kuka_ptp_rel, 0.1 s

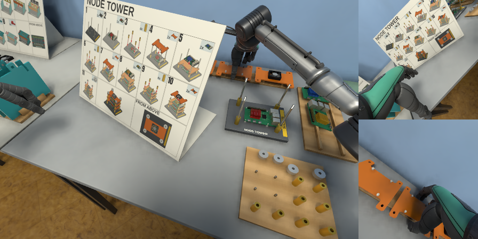R joints 86 15 -58 54 31 -74 48, 762 -143 28, 2 -1 -100, 97 -26 2, 68, tips 15 5 124, 24 88 126, 6 88 125, -10 40 66, -21 40 59. L joints 71 124 -54 131 120 -49 -21, 383 371 123, 0 0 -100, -88 48 1, 96, tips 15 12 123, 21 -106 124, 4 -106 125, -13 -107 122, -28 -104 102. Torso joints 148. Base. Head 5 34. Camera 197 8 382, 66 7 -75, 8 -100 -2

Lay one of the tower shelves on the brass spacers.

R: GRIP(57.3)
R: SET_thumb({thumb_x 0.0, thumb_y 1.3, thumb_z 0.0})
R: SET_index({index_x 0.0, index_y -2.2, index_z 0.4})
R: SET_middle({middle_x 0.0, middle_y -1.3, middle_z 0.0})
